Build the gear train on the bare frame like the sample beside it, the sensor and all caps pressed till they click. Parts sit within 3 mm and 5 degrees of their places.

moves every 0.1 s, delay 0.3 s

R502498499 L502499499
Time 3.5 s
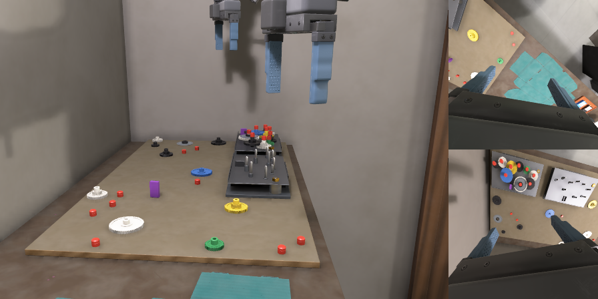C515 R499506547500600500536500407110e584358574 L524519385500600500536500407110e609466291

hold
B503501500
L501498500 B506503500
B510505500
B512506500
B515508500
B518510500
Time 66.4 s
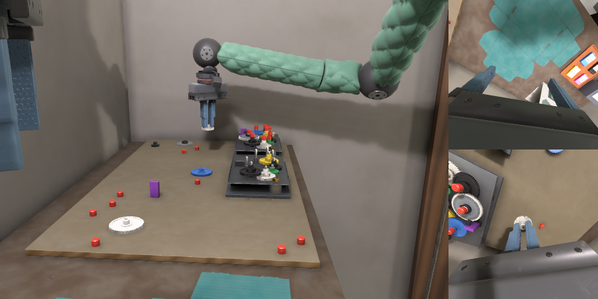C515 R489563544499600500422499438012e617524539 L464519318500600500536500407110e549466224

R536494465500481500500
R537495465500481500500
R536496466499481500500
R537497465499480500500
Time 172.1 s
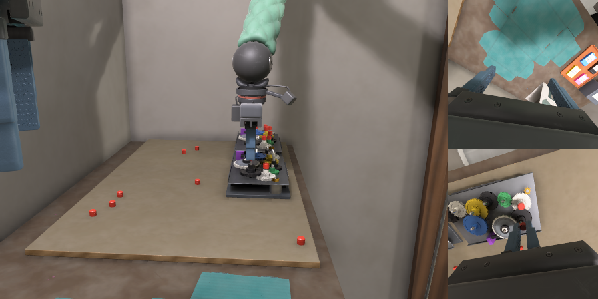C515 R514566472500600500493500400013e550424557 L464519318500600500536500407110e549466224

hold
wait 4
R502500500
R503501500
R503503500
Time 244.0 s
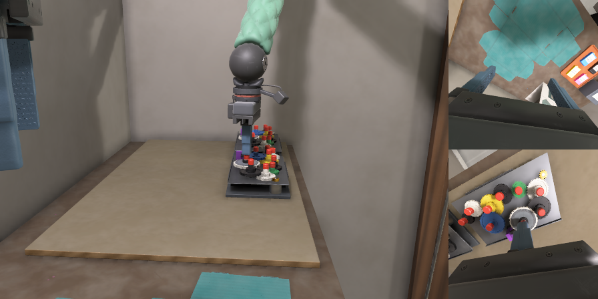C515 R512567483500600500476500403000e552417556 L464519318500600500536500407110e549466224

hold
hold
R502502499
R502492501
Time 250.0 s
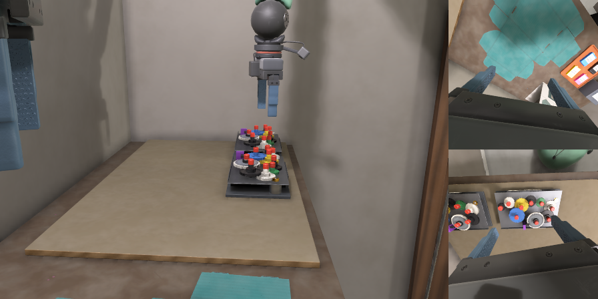C515 R525543493499600500513500401110e561377544 L464519318500600500536500407110e549466224

hold
hold
hold
hold
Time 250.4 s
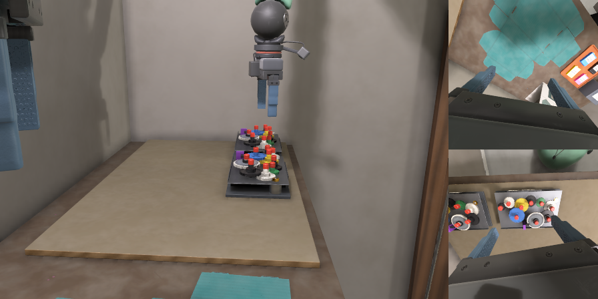C515 R525543493499600500513500401110e561377544 L464519318500600500536500407110e549466224

done
